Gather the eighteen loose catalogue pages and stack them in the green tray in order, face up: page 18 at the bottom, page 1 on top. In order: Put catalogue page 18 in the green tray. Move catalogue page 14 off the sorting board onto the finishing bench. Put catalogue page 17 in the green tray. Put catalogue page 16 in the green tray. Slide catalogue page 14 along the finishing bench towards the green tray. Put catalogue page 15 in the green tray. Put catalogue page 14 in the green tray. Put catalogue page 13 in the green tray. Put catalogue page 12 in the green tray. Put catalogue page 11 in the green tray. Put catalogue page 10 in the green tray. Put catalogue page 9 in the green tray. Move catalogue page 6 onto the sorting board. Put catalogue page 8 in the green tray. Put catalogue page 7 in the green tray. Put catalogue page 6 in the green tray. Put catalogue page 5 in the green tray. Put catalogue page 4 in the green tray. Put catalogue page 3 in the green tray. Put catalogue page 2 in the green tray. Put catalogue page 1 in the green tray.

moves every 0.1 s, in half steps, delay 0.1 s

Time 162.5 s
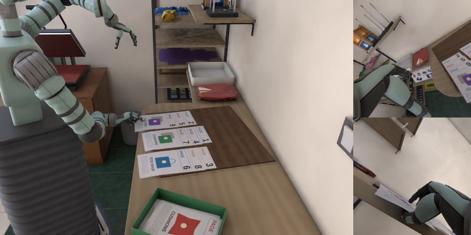C530 R450682555580559513560421486015t513520604i513557605m505537563e412651483 L436593585500600500416500445081t513510603i518411604m503410605e360542621

R495474497t500504500i500495500
R497476499t500504500
R497480499t500504500i500495500
R497484499t500505500i500495500
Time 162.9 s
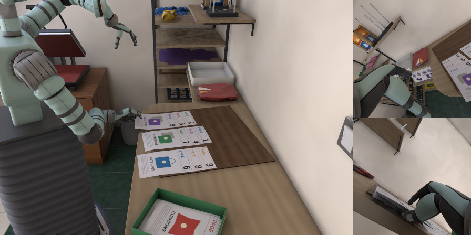C530 R449677555580559513560421486008t513524605i513553605m505537563e412651482 L436593585500600500416500445081t513510603i518411604m503410605e360542621

R497488499t499505500i500495500
R497490499t500505500i501495500
R497490497t500505500i501494500
R497488497t500505500i501494500
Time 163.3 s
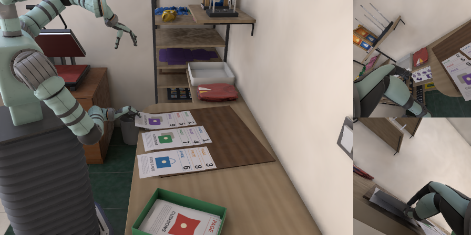C530 R449674555580559513560421486000t513531605i514546606m505537563e412652481 L436593585500600500416500445081t513510603i518411604m503410605e360542621

R499484498t500505500i501494499
R504468501501500496500t500505500i501494498
R513448502501500491500t500507499e516494499
R524426503502500487500i500498499e527488499
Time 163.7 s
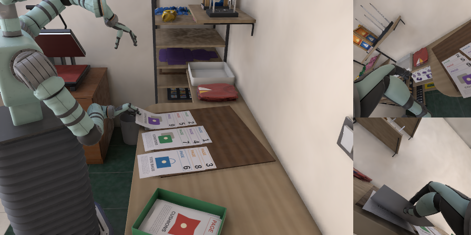C530 R450669555581557513559420486000t513532606i514544606m505537563e412652480 L436593585500600500416500445081t513510603i518411604m503410605e360542621

R535412505503500484500t500507498i500494498m500500499e534484499
R549410507503500484500m500500498e541478503
R558414508503500484500m500500497e549472507
R565420506502500487500i501493498e554464505
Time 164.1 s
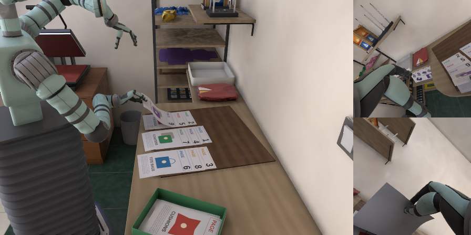C530 R461648557587547514548414484000t512533606i514545606m505537561e422646481 L436593585500600500416500445081t513510603i518411604m503410605e360542621

R574424501501500489500m500500498e559458499
R580430486501500491500e563454486
R579436465m500500499
R558442428501502497500
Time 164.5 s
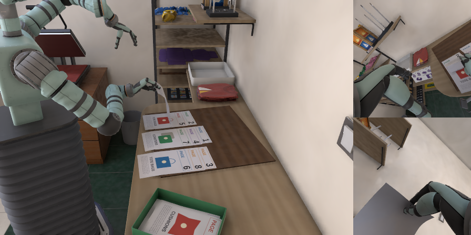C530 R477635556590542514544411484000t512533606i514544606m505537559e432639479 L436593585500600500416500445081t513510603i518411604m503410605e359542621

R535448396501504497500e530478406
R524456380499508498500e518476397
R522466375499510498500e508474396
R522472375499512498500e501470396
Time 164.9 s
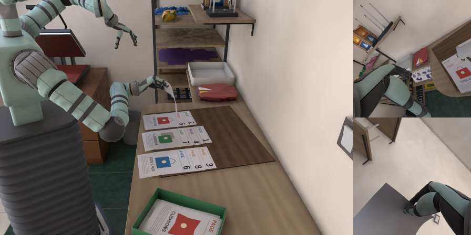C530 R485624533591541511542411482000t512533606i514544606m505537559e440633460 L436593585500600500416500445081t513510603i518411604m503410605e359542621

R522478375500514500500e496464398
R522482377500516500500e491454402
R522484375499516498500e487442403
R521486373499516498500e483432404
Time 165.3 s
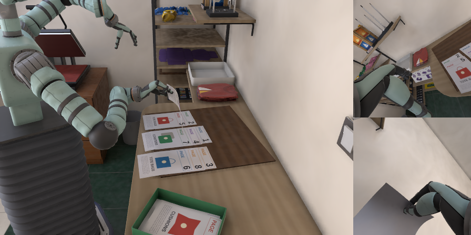C530 R491620505591541503540411478000t512533606i514544606m505537559e439624437 L436593585500600500416500445081t513510603i518411604m503410605e359542621

R519488374500516500500e479422412
R519492374500516500500e476412422
R520496371500516500500
R519498372501516502500
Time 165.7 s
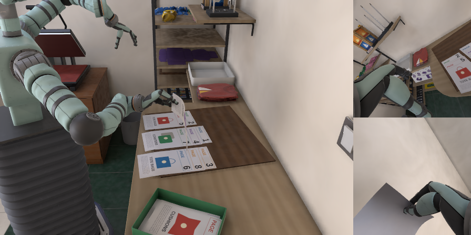C530 R496618476591540494538411474000t512533606i514544606m505537559e435605416 L436593585500600500416500445081t513510603i518411604m503410605e359542621

R517498372501518504500
R516498370502520506500
R514498371503520508500
R514496371503520508500
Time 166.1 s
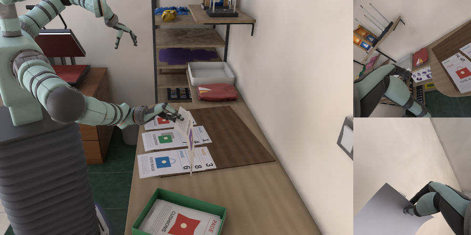C530 R501618444588544482538413468000t512533606i514544606m505537559e428576406 L436593585500600500416500445081t513510603i518411604m503410605e359542621

R514496371503520508500
R516498370501518508500
R516498370500514506500
R519500378501510504500
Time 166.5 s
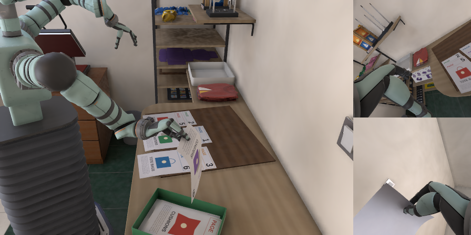C530 R504618420583549474538415463000t512533606i514544606m505537559e426561408 L436593585500600500416500445081t513510603i518411604m503410605e359542621

R522504387
R525510405
R524516427
R513510458
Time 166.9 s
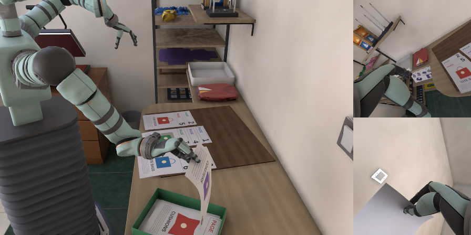C530 R511620398582550472538416462000t512533606i514544606m505537559e425558409 L436593585500600500416500445081t513510603i518411604m503410605e359542621

R501502485
hold
hold
R496496499
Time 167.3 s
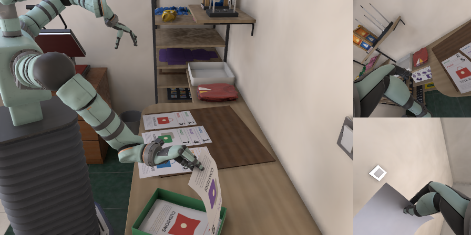C530 R512622394582550472538416462000t512533606i514544606m505537559e425560408 L436593585500600500416500445081t513510603i518411604m503410605e359542621

hold
hold
R496496499
hold
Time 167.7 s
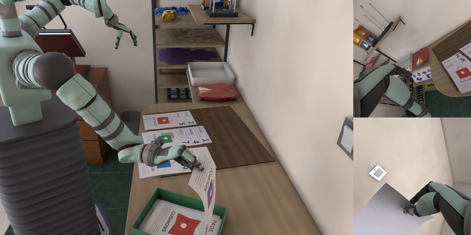C530 R512622394582550472538416462000t512533606i514544606m505537559e425560408 L436593585500600500416500445081t513510603i518411604m503410605e359542621

hold
hold
hold
hold
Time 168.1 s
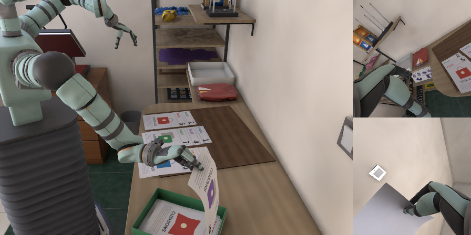C530 R512622394582550472538416462000t512533606i514544606m505537559e425560408 L436593585500600500416500445081t513510603i518411604m503410605e359542621

hold
hold
R496504499
R491544497
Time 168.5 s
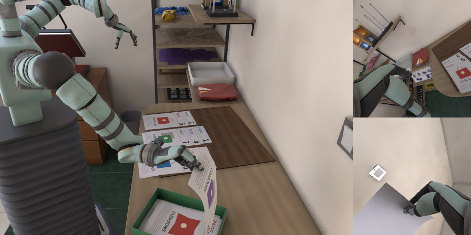C530 R512622394582550472538416462000t512533606i514544606m505537559e425561408 L436593585500600500416500445081t513510603i518411604m503410605e359542621

R478582497
R451574512500502500500
R424548532
R415538541
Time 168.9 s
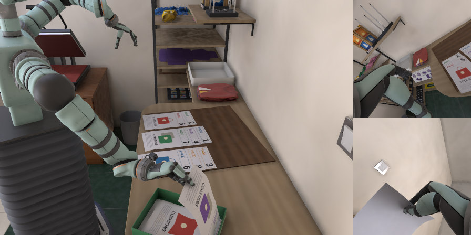C530 R504637395581550471538416461000t512533606i514544606m505537559e424572404 L436593585500600500416500445081t513510603i518411604m503410605e359542621

R416544540501502502500
R427558535502502506500
R442572528504502513500
R464582518509502520500
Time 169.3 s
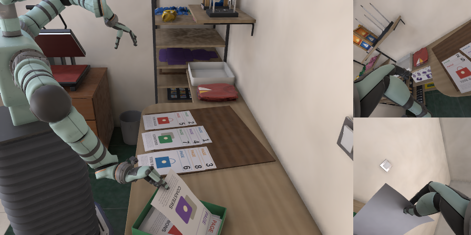C530 R487649403579553470540418460000t512533606i514544606m505537559e422579402 L436593585500600500416500445081t513510603i518411604m503410605e359542621

R482586510510500524500
R492572507508500523500e501534502
R495550504506500517500
R497522503505500509500
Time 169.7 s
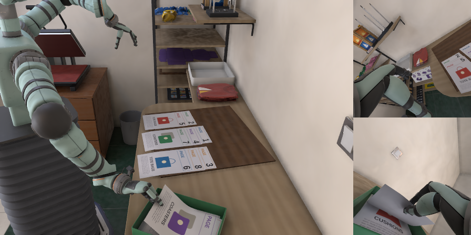C530 R484667405569567473553428455000t512533606i514544606m505537559e420590401 L436593585500600500416500445081t513510603i518411604m503410605e360542621

R496502501
hold
hold
hold
hold
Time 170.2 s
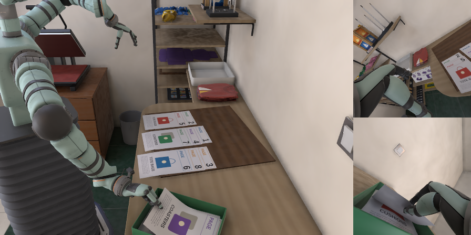C530 R484669406567569474554430454000t512533606i514544606m505537559e420591401 L436593585500600500416500445081t513510603i518411604m503410605e359542621

R499494503
R499494503
hold
R498496501
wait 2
Rt501505498i501496499
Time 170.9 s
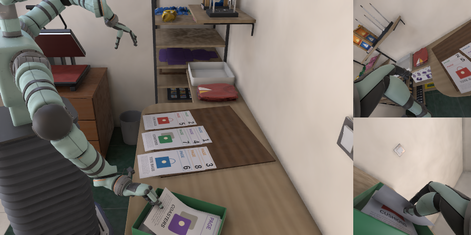C530 R484669406567569474554430454000t512533606i514544606m505537559e420591401 L436593585500600500416500445081t513510603i518411604m503410605e359542621

R498494501t500496499i499505500m500500501
R496492501t500486499i499517500m500500503
R491490503t500483499i499520500m500500504
R465484514
R437478527i500508499
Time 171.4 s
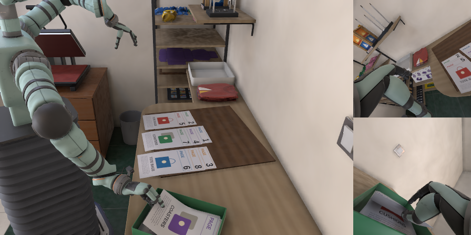C530 R482668406568569475554430454016t513520605i513559606m505537562e420590401 L436593585500600500416500445081t513510603i518411604m503410605e359542621

R440476547
R459478566498498501500
R490484573500490500500
R518490572500480500500
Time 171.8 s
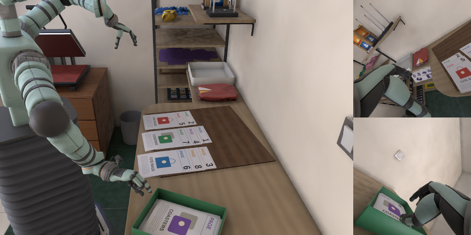C530 R472664418567570475556430455022t513515604i513564606m505537563e420588400 L436593585500600500416500445081t513510603i518411604m503410605e359542621

R530494578500472500500
R535496585500468500500
R535496587500468500500
R533496588501468502500
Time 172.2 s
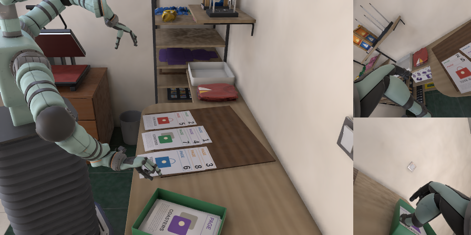C530 R480663436571570489564430468023t513515604i513564606m505537563e421593402 L436593585500600500416500445081t513510603i518411604m503410605e360542621

R534500590503466501500
R536508589502466499500
R535520587500468500500
R535530587501468502500
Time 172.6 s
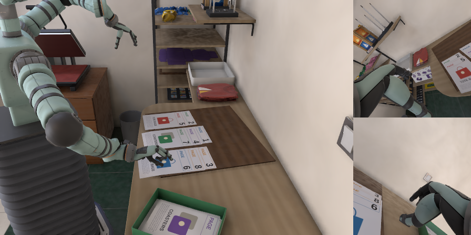C530 R488665457571570507570430484023t513515604i513564606m505537563e424599405 L436593585500600500416500445081t513510603i518411604m503410605e359542621

R533530582501470502500
R528526571501474502500
R520520554501478502500
R513514540500484500500
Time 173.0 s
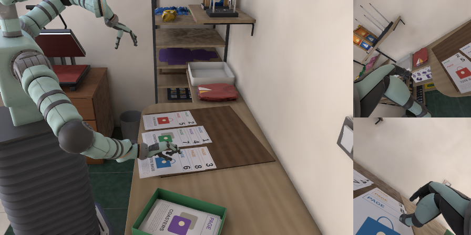C530 R495672474568571521573431499023t513515604i513564606m505537563e428609412 L436593585500600500416500445081t513510603i518411604m503410605e360542621

R505514522
R500518506e504512511
R498512501
R493502498
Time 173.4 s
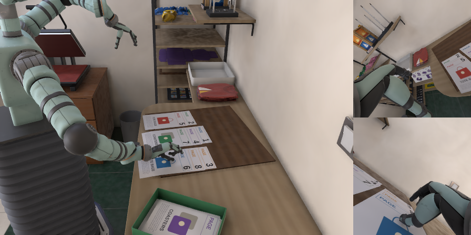C530 R497676478566571525572431502023t513515604i513564606m505537563e430613415 L436593585500600500416500445081t513510603i518411604m503410605e359542621

R475500496
R459498490
R441496488
R434494486t500498501
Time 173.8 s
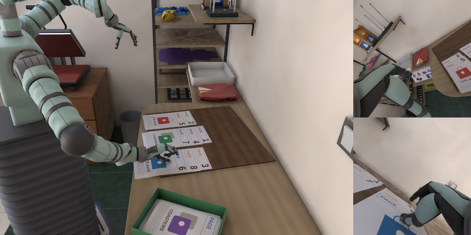C530 R491676477566571524573431502021t513516604i513564606m505537563e428613414 L436593585500600500416500445081t513510603i518411604m503410605e360542621

R453482490
R471470495t500499500
R449476492503504495500
R417490490504512488500
